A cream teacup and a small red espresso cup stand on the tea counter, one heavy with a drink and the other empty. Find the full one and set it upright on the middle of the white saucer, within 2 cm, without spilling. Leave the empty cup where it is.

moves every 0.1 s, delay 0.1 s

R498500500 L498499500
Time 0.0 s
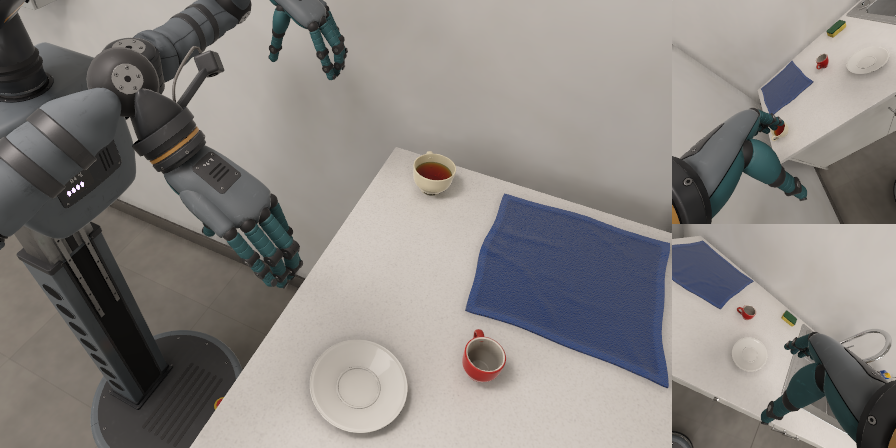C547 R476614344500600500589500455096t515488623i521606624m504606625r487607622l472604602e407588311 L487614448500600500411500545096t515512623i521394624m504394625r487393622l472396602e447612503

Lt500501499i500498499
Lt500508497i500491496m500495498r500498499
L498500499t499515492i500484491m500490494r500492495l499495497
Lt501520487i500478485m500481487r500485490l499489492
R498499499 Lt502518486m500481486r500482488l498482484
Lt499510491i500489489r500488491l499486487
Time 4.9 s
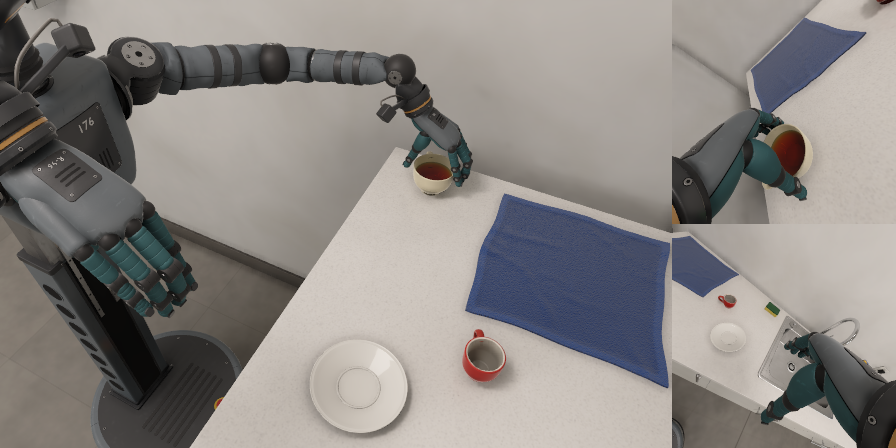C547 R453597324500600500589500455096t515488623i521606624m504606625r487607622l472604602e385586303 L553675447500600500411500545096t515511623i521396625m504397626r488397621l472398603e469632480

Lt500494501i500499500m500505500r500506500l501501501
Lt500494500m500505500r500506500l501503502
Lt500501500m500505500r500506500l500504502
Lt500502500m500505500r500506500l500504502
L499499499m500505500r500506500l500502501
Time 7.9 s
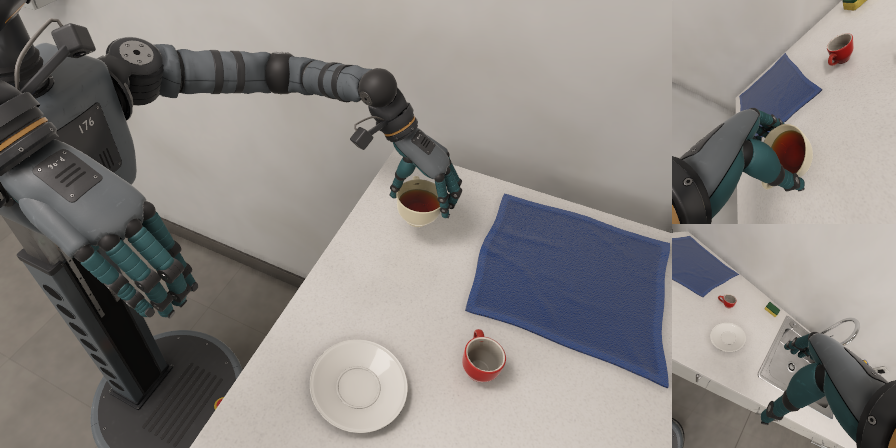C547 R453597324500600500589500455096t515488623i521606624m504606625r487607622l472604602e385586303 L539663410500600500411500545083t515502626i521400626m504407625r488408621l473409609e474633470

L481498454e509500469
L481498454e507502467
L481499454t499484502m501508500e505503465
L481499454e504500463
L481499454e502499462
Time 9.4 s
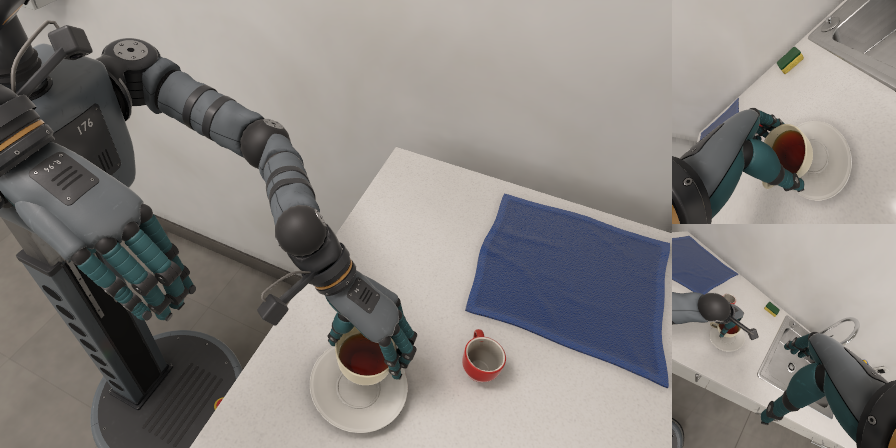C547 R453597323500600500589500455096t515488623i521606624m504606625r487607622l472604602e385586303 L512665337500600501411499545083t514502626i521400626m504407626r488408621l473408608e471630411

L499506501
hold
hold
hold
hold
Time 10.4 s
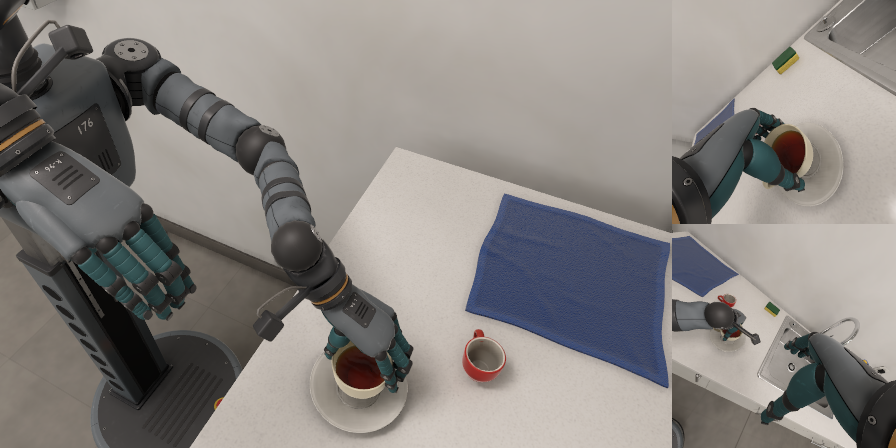C547 R453597323500600500589500455096t515488623i521606624m504606625r487607622l472604602e385586303 L511669334500600500411500545083t515502626i521400626m504407626r488408621l473408608e470631410

hold
hold
hold
L499502502
L499506502
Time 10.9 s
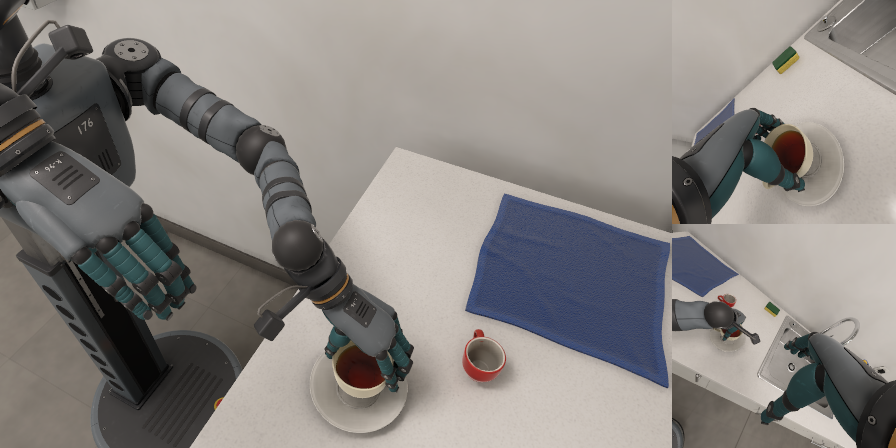C547 R453597323500600500589500455096t515488623i521606624m504606625r487607622l472604602e385586303 L511669334500600500411500545083t515502626i521400626m504407626r488408621l473408608e470631410

L499508502
L499507502
L499505502
L499504502
L499502502
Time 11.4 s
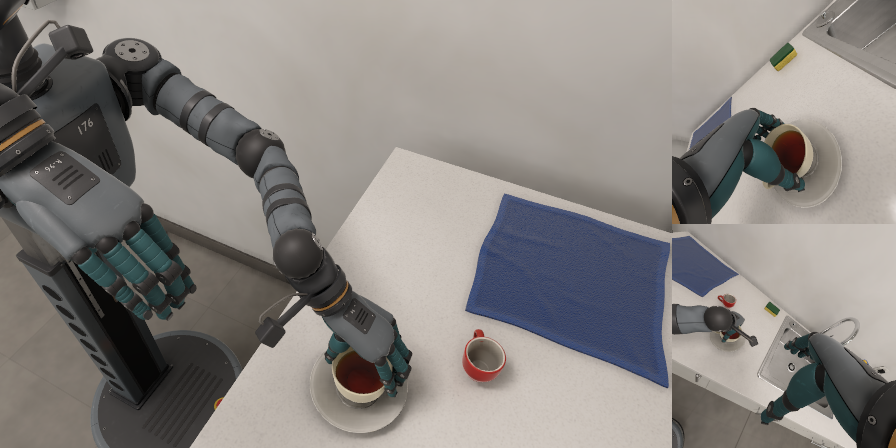C547 R453597323500600500589500455096t515488623i521606624m504606625r487607622l472604602e385586303 L511673334500600500411500545083t515502626i521400626m504407626r488408621l473408608e470633411

L499500502
L499501502
hold
hold
hold
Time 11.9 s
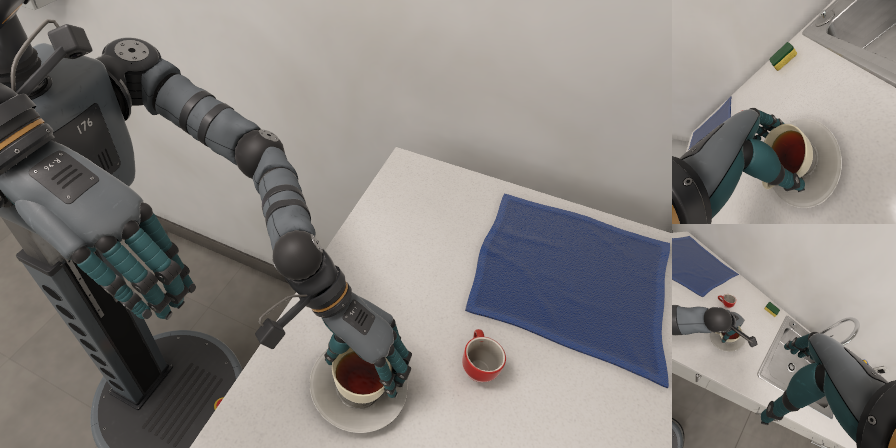C547 R453597324500600500589500455096t515488623i521606624m504606625r487607622l472604602e385586303 L511673334500600500411500545083t515502626i521400626m504407626r488408621l473408608e470634411

L499502502t500489502i500507502m500506500l500499500
Lt500497500i500502500m500502500
Lt501500500i500499500m500499500r500499500
L498500502t501500500m500498500r500498500l500499500
L498495502t500500501i500498499m500497500r500497500l500498499
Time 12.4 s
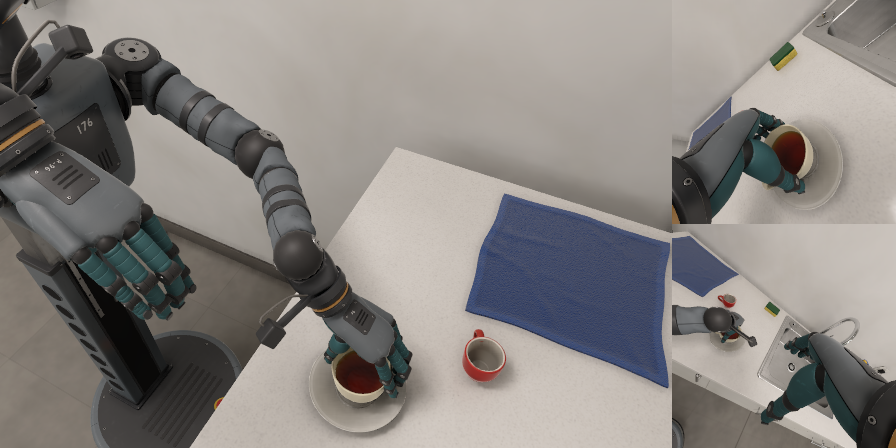C547 R453597323500600500589500455096t515488623i521606624m504606625r487607622l472604602e385586303 L511674334500600500411500545087t515505625i521399626m504408626r488408621l472407608e470634411

L499488502t500501500i500498499m500496500r500497500l500498499
L499477502t500505498i500493497m500491500r500492500l500493497
L499467503t500513493i500485493m500482496r500485497l500488494
L499459504t500516493i500483492m500483495r500483496l500483490
L499454507t500510495i500488494m500488495r500485495e503475499
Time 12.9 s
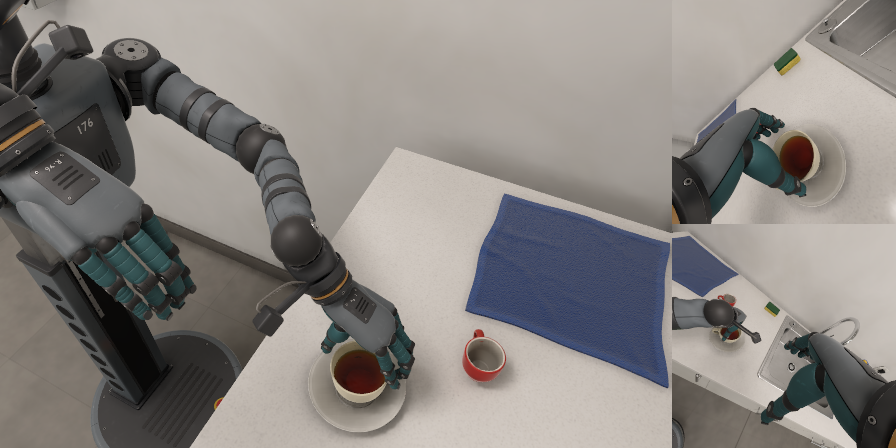C547 R453597323500600500589500455096t515488623i521606624m504606625r487607622l472604602e385586303 L511664334500600500411500545096t515511623i521397625m504397625r488399621l473402605e471630410

L500454515i500494496r500492497e507474505
L502457524i500497497l499496497
L502465532i501497497l499496497
L502474536i501497497m500499500
L502484531
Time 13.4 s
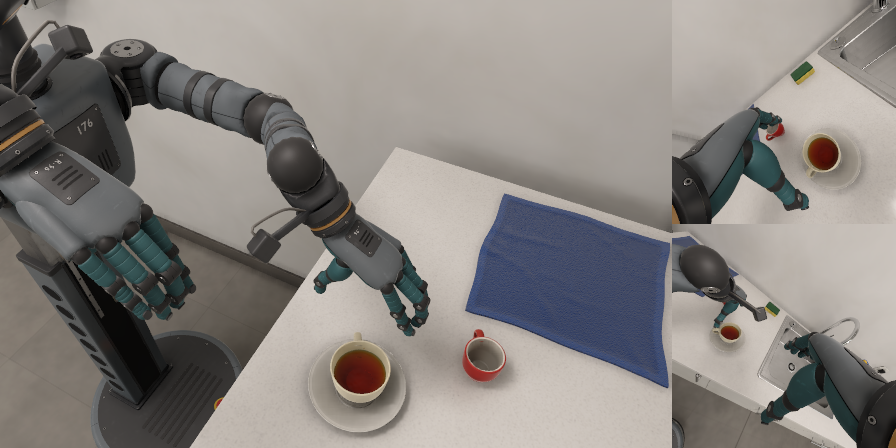C547 R453597324500600500589500455096t515488623i521606624m504606625r487607622l472604602e385586303 L512641344500600500411500545096t515521618i520389622m504385620r487384616l473392599e475619416

L501491522500500500500l499497497
L500497512l499497497
hold
Li500499500
hold
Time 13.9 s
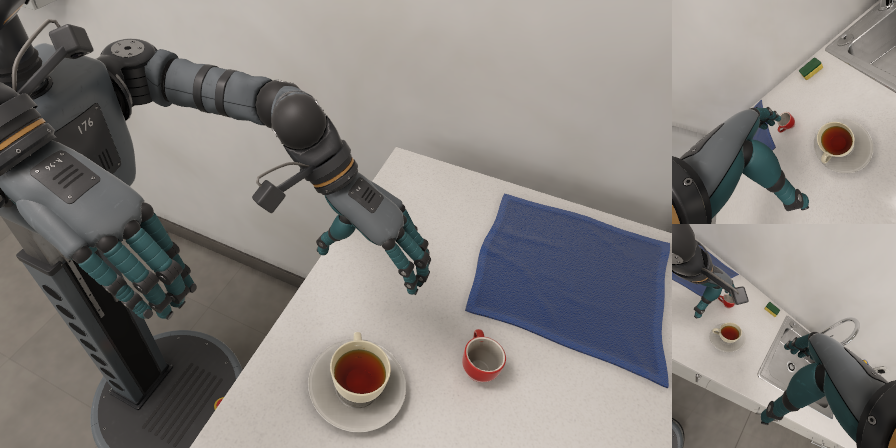C547 R453597324500600500589500455096t515488623i521606624m504606625r487607622l472604602e385586303 L512636354500600500411500545096t515521618i521386619m504384620r487384616l473390598e478619424

hold
hold
hold
hold
hold
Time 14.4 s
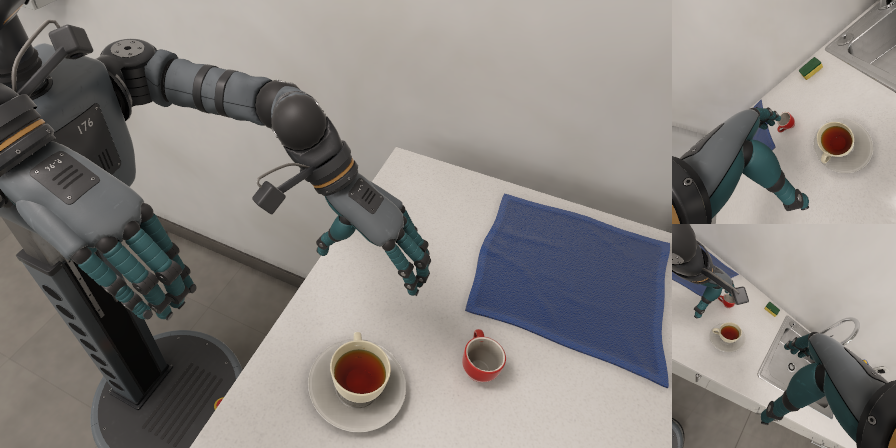C547 R453597324500600500589500455096t515488623i521606624m504606625r487607622l472604602e385586303 L512636353500600500411500545096t515521618i521385619m504384620r487384616l473390598e478619424

hold
hold
hold
hold
hold
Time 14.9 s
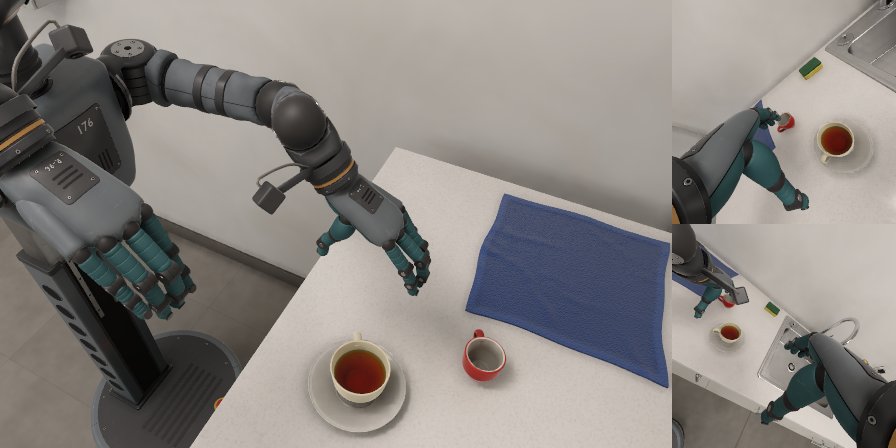C547 R453597324500600500589500455096t515488623i521606624m504606625r487607622l472604602e385586303 L512636353500600500411500545096t515521618i521385619m504384620r487384616l473390598e478619424

hold
hold
hold
hold
hold
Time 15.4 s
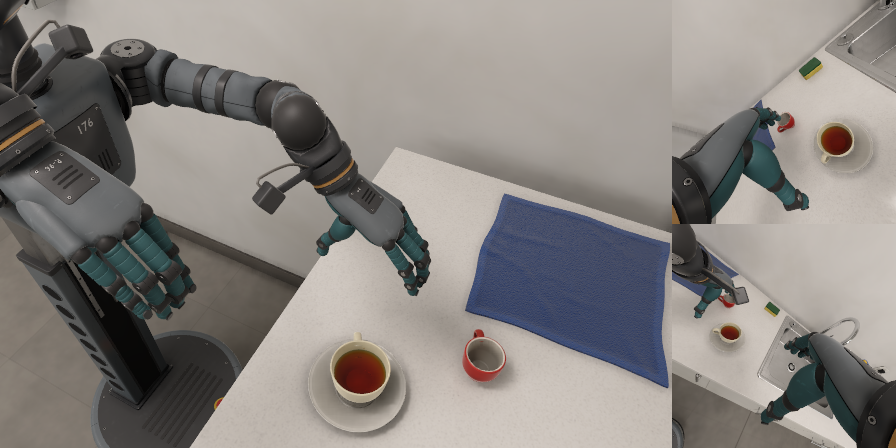C547 R453597324500600500589500455096t515488623i521606624m504606625r487607622l472604602e385586303 L512636353500600500411500545096t515521618i521385619m504384620r487384616l473390598e478619424

done
